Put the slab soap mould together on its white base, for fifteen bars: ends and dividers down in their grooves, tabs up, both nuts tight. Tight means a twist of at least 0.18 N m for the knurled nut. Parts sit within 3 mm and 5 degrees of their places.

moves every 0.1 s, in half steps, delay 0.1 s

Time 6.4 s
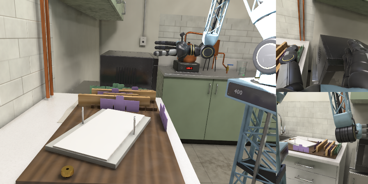C515 R531514546401507511510486599152t500408676i530590678m500590678r470590678e609402498

hold
Ri500503499r500503499
Ri500513494r500513494
Ri500520490r500520490
Ri500528483r500528483
Ri500521485r500521485
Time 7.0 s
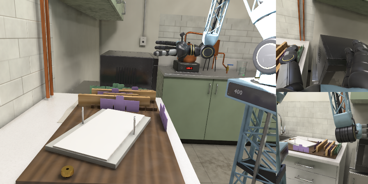C515 R531514546401507511510486599152t500408676i530606671m500590678r470606671e609402498

Ri500511491r500511491
Ri500505496r500505496
Ri500503497r500503497
Ri500507494r500507494
R498500497505500497500t500504500m500497500
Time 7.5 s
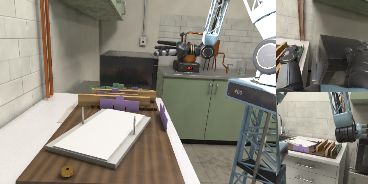C515 R531514546401507511510486599152t500407676i530619662m500590678r470619662e609402498

R493498490511500495500t500507500m500493500
R490498482520502491500t500510500m500490500
R487498478527502486500t500510499m500490499
R485496474532502483500t500509499m500490499
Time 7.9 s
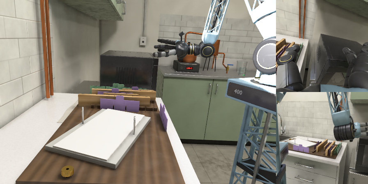C515 R530514544401510513510476597141t500416676i530625657m500581679r470625657e609400495

R482496471533502482500t500508500m500490500
R482498471535500480500t500507500m500490500
R483498473535500480500t500506500m500489500
R483498473535498480500t500507500m500489500
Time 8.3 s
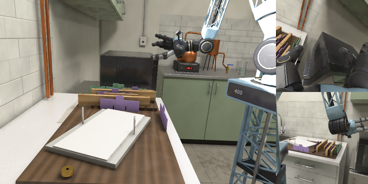C515 R526514538403519517506453588119t500426676i530625657m500568678r470625657e608395485

R483498473534498479500t500507500m500489500
R483500473534496479500t500508499m500489500
R483500473534494479500t500508500m500489500
R483500473534494479500t500509500m500488500
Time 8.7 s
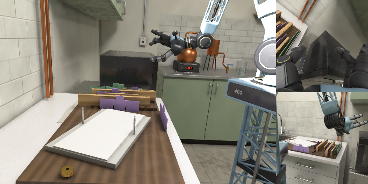C515 R523514532406529521495431572095t500435676i530625657m500553678r470625657e610391473

R483500473534494479500t500509500m500488500
R485502474534492479500t500509500m500488500
R485502474534492479500t500509500m500489500
R486502476531490478500t500509500m500489500
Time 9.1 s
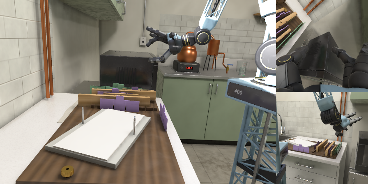C515 R520515528409536523482419555074t500443676i530625657m500540678r470625657e611388466

R485502474531490478500t500510500m500488500
R484502477531490478500t500511500m500488500
R484504477533488477500t500511500m500488500
R486502476531488478500t500512500m500489500
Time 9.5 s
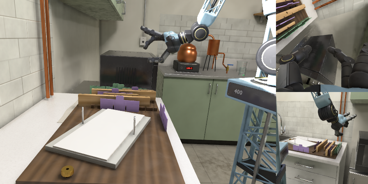C515 R516515523414543526466412535049t500454676i530625657m500526678r470625657e613387459

R486504476530486477500t500512500m500495500
R484504477530486477500t500513500m500495500
R485504479529486475500t500513500m500496500
R487506478527486476500t500512500
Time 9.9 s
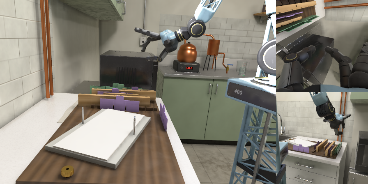C515 R513516518418551528450414511026t500468676i530625657m500518678r470625657e615385454

R487506478527484476500t500512500
R486506480527482476500t500504499i500499501m500494498r500499501
R485506481526482475500t500510496i500496503m500483493r500496503
R486506480525482476500t500503499i500499500m500501500r500499500
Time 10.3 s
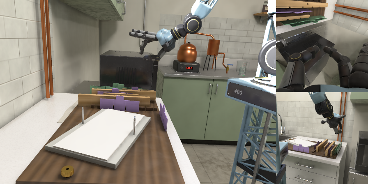C515 R511518514424559529436424489010t500479676i530625657m500513677r470625657e616385450

R488508479523482474500t500503499i500501499m500499500r500501499
R487508482523480474500t500507498i500496503m500494498r500496503
R487508482522478472500t500500501i500502499m500505502r500502499
R487510482521478474500t500499502
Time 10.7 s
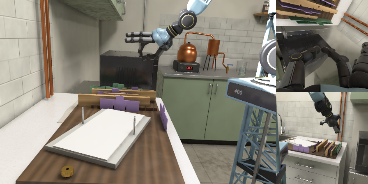C515 R508520510432566530427440468000t500485674i530621660m500506675r470621660e616384448

R487510482519478475500
R487512482518478473500
R487512485517478471500
R489510488515480475500
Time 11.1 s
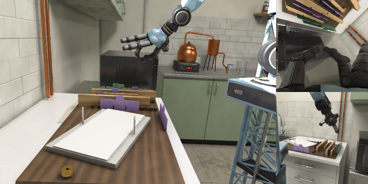C515 R506522507440575530424460449008t500483676i530624658m500514678r470624658e614385446

R493508490511482480500
R494506492507486485500
R495506493505488487500
R493510490507484483500
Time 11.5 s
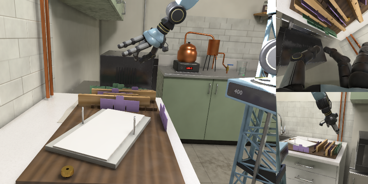C515 R505524505447580529426474438008t500483676i530624658m500514678r470624658e613385448

R489512488508478477500e485506520
R488516486508474473500
R488516486505472472500
R490516490505472472500
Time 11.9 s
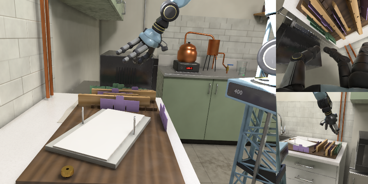C515 R503527503456586526434489426008t500483676i530624658m500515678r470624658e610386453

R492516491503470473500
R492518491501470473500
R493520493498470472500
R493518493496470473500
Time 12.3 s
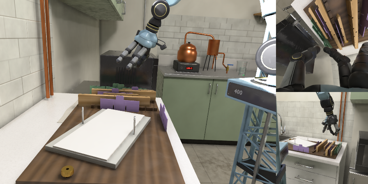C515 R502531500471594519452503412008t500483676i530624658m500515678r470624658e605389462

R491520494495470475500
R492520496491470477500
R492520496490470478500
R494520499488468479500
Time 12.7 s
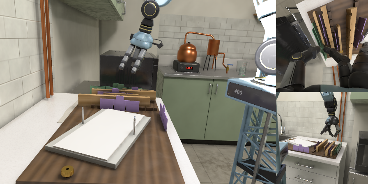C515 R501534499482598511471505405008t500483676i530624658m500515678r470624658e600392469

R496522498485468481500
R497522499483472483500
R497522499483474485500
R496518501485478489500
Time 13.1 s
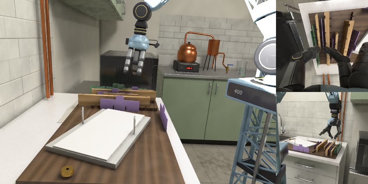C515 R500539499494600498492498400008t500483676i530624658m500515678r470624658e595398481

R498514501489482491500
R500506500494490495500
R499502498
hold
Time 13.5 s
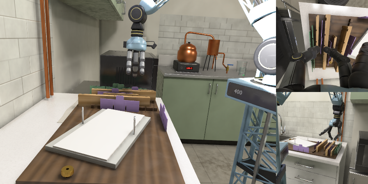C515 R500541498500600491502491400008t500483676i530624658m500515678r470624658e591403489

hold
R503514498
R506526498
R508538497
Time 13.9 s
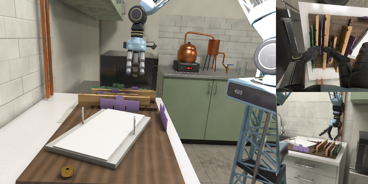C515 R500543498500600491502491400008t500483676i530624658m500515678r470624658e591403489

R508542497
R509538496
R508528497
R504514499
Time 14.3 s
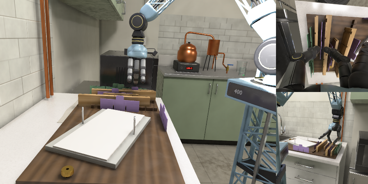C515 R501550498500600491502491400008t500483676i530624658m500515678r470624658e588406492

hold
hold
hold
R497512499
R496524501
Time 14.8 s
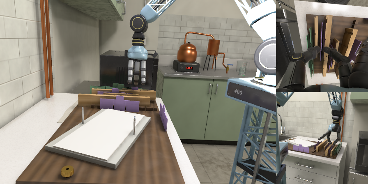C515 R502552498500600491502491400008t500483676i530624658m500515678r470624658e588406492

R497530499
R497526499498500501500
R502516499
hold
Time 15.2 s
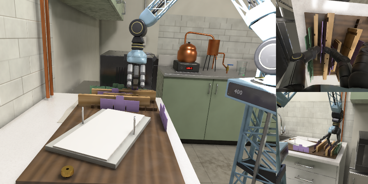C515 R501557498500600490502490400008t500483676i530624658m500515678r470624658e585409494

hold
Rt500502500m500498500
Rt500505500m500495500
Rt500505500
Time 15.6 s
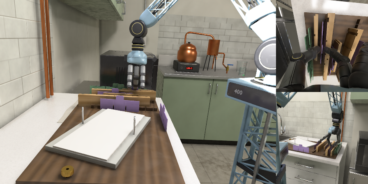C515 R501557498500600490502490401007t500484676i530624658m500514678r470624658e585409495

Rt500505500m500495500
R499498498t500501500m500499500
R500492500t500509496i500499501m500486494r500499501
R500486500t500517491i500496504m500473485r500496504
